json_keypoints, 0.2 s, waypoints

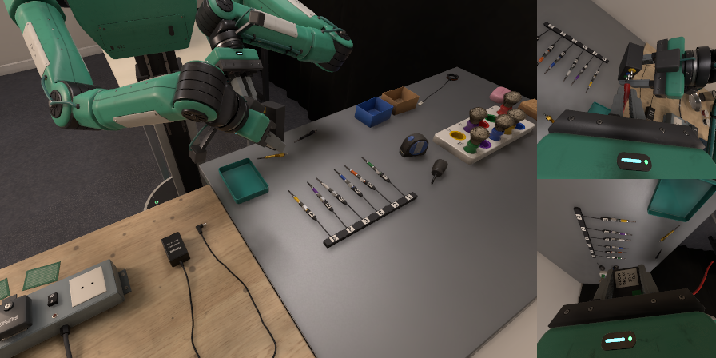R 643 207 223, -18 60 -78, -88 -46 -14, 43. L 570 189 271, 75 10 -65, 39 -86 32, 10. Camera 1120 52 630, -66 21 -72, 32 95 -2
{"right": {"points": [665.0, 135.4, 317.2, 670.8, 221.3, 227.8, 615.0, 192.3, 218.9]}, "left": {"points": [479.5, 176.1, 348.6, 576.0, 175.4, 275.8, 564.1, 201.7, 266.0]}}

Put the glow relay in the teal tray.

{"right": {"points": [665.5, 134.9, 317.7, 666.9, 218.7, 227.7, 619.8, 194.2, 220.1]}, "left": {"points": [490.3, 182.0, 351.6, 584.1, 184.9, 276.1, 576.2, 202.2, 269.7]}}
